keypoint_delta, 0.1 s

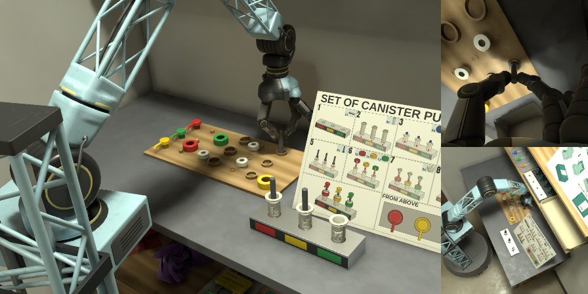R 107 705 1361, 0 100 -1, 96 0 27, 7, tips 0 -17 175, 30 119 162, 0 13 177, -30 114 166. Camera 1637, -5 48 88, 100 10 0

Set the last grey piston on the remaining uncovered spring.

R500490500507500502493500498t500512495i500492506m500482492r500496503
